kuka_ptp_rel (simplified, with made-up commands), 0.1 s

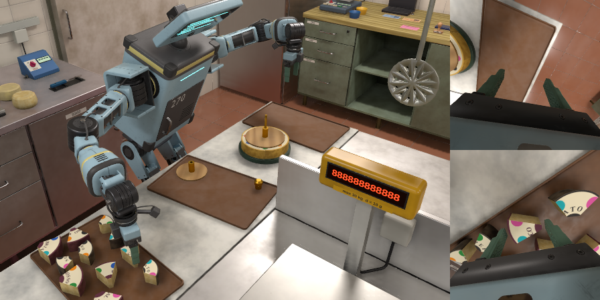R joints 116 81 -104 62 95 -81 102, 412 -705 47, 0 0 -100, 86 -52 0, 78. L joints 126 71 -85 110 101 -105 40, 427 384 212, 0 0 -100, 1 100 0, 81. Torso joints 444. Base. Camera 1150 -1347 1003, -45 71 -54, 85 53 -1

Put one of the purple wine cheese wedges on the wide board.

R: PTP_REL {A1 -0.08, A2 0.08, A3 -0.04, A4 0.15, A5 -0.02, A6 0.09, A7 -0.13}
R: GRIP(59.5)
